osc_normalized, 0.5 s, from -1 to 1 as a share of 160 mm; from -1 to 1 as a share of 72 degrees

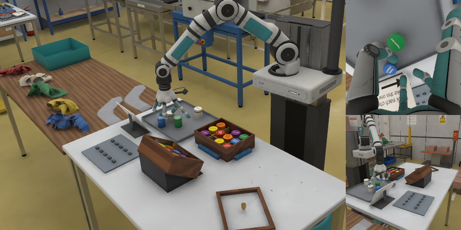R 516 -365 87, 0 0 -100, 100 1 0, 46, tips 0 -31 133, 111 -36 130, 18 25 133, -18 25 133, -108 -35 133. Base. Camera 1601 1039 1044, -55 -69 -48, -74 66 -10

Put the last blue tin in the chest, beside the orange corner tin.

[0.014, -0.326, -0.008, 0.000, -0.003, -0.159, 0.42, 0.000, 0.000, 0.000, 0.000, 0.000, 0.000, 0.000, 0.000, 0.000, 0.000, 0.000, 0.000, -0.003, 0.000, -0.002, 0.000, 0.000, 0.000]
